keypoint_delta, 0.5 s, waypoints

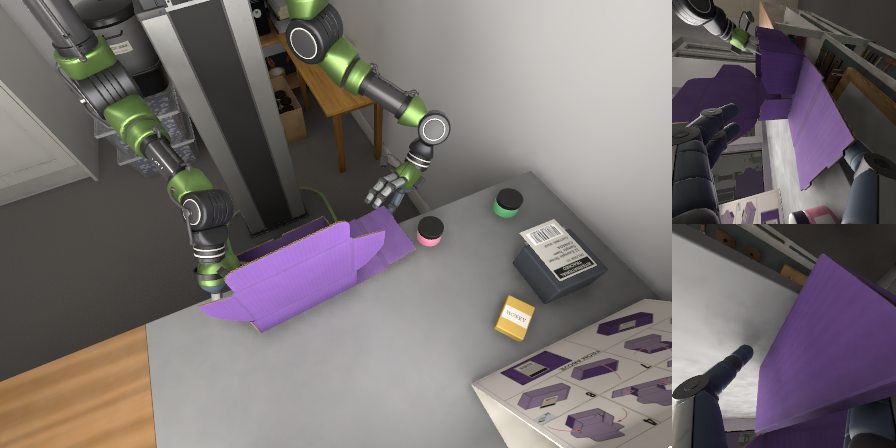R -255 730 297, 35 91 -20, 58 -4 81, 68, tips 0 -43 145, 12 42 146, -12 42 146. L 44 693 499, -67 24 -70, 17 97 17, 97, tips 0 58 145, 12 -57 147, -12 -56 147. Base. Camera 753, -7 83 56, 100 8 0

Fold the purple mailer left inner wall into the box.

R501508503492499493499502500t500500500i500504503m500500500 L476446474482502505477465526t500510500i500492500m500492500
